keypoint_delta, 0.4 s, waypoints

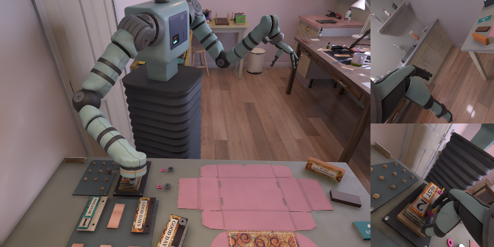R -211 651 595, -21 98 1, 6 0 100, 15, tips 14 20 91, 14 58 92, 6 37 60. L 457 403 1060, 0 100 0, -92 0 40, 81, tips 13 10 103, 18 -89 104, 3 -90 105. Base. Camera 1519, -1 57 82, 100 3 0

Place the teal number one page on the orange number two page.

R500493501501499504500499495t500500500i500500500m500500502 B500500500
